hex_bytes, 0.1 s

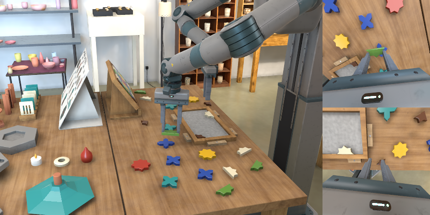R 235 621 1593, 0 100 -1, -10 1 100, 35. L 43 611 1197, -1 100 0, -99 -1 11, 48. Base. Camera 683, 0 40 92, 100 -1 0

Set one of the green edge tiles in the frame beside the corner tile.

80281C8257F0806813B927886BF8067FE804765B30800800800
